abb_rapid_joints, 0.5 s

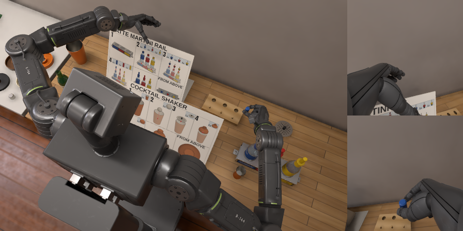R joints -24 58 20 124 66 -42 57, 457 -310 286, 27 69 -67, 93 -37 0, 2, tips 13 30 105, 13 52 105, 5 37 54, -9 35 49, -18 35 44. L joints 76 60 -77 102 90 -33 55, 582 147 375, 0 -76 -64, -100 0 0, 81, tips 13 10 103, 18 -89 104, 3 -90 105, -11 -90 102, -23 -88 86. Torso joints 852. Base. Camera -84 -248 1243, 38 17 -91, 41 -91 0
T_ROB_R: MoveAbsJ [-24.2,58.3,19.6,124.3,65.8,-42.2,56.7], vmax, fine, tool0;
T_ROB_R: g_MoveTo 2.2;
T_ROB_R: Set_thumb [12.7,29.7,104.8];
T_ROB_R: Set_index [13.1,51.5,105.1];
T_ROB_R: Set_middle [5.5,37.5,54.4];
T_ROB_R: Set_ring [-8.6,35.4,48.6];
T_ROB_R: Set_little [-18.4,34.9,44.2];
T_ROB_L: MoveAbsJ [75.8,59.7,-77.3,101.8,90.0,-32.9,54.9], vmax, fine, tool0;
T_ROB_L: g_MoveTo 80.6;
T_ROB_L: Set_thumb [12.9,10.3,103.3];
T_ROB_L: Set_index [17.9,-89.4,104.1];
T_ROB_L: Set_middle [3.5,-89.8,105.5];
T_ROB_L: Set_ring [-10.9,-90.2,102.4];
T_ROB_L: Set_little [-23.5,-88.0,85.6];
Set_torso [852.5];
Set_base [0.0,0.0,0.0];

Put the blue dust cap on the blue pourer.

T_ROB_R: MoveAbsJ [-43.9,41.2,47.6,131.4,64.1,-48.7,56.6], vmax, fine, tool0;
T_ROB_R: g_MoveTo 0.1;
T_ROB_R: Set_thumb [13.7,37.5,102.7];
T_ROB_R: Set_index [14.2,44.1,103.1];
T_ROB_R: Set_middle [5.4,37.5,54.9];
T_ROB_R: Set_ring [-8.7,35.4,49.0];
T_ROB_R: Set_little [-18.1,35.0,44.2];
T_ROB_L: MoveAbsJ [75.8,59.5,-77.4,101.6,90.0,-32.9,54.9], vmax, fine, tool0;
T_ROB_L: Set_thumb [13.0,9.8,103.3];
T_ROB_L: Set_little [-24.0,-87.7,86.0];
